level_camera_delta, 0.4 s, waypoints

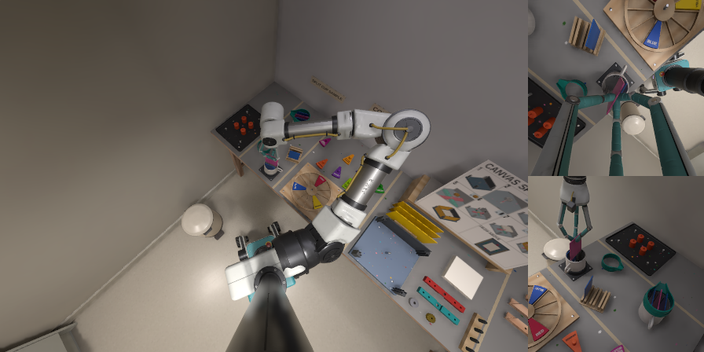R 35 780 400, 3 100 -1, -47 0 -88, 0, tips 0 -7 199, 4 3 199, -3 3 199. Base. Camera 1783, 0 93 36, 100 0 0

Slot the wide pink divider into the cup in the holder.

R500575500500500500537t500524490i473480484m526479484 B500500500
